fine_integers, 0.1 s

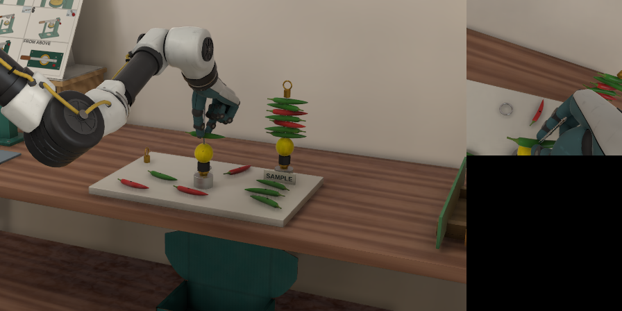R 539 -439 955, 7 21 -97, 95 -31 0, 0, tips 16 36 124, 16 57 125, 6 45 63, -10 43 56, -22 42 51. Base. Camera -836 -1057 1380, 88 36 -30, 38 -92 2
53946,-43889,95483,-24293,-17551,-2782,0,1559,3625,12407,1593,5708,12528,623,4513,6262,-1047,4309,5588,-2209,4175,5103,0,0,0

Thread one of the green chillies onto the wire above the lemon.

53928,-43794,94311,-24301,-17560,-2787,4,1636,4610,12058,1798,4715,12118,614,4519,6312,-1021,4253,5598,-2154,4132,5108,-4,4,1
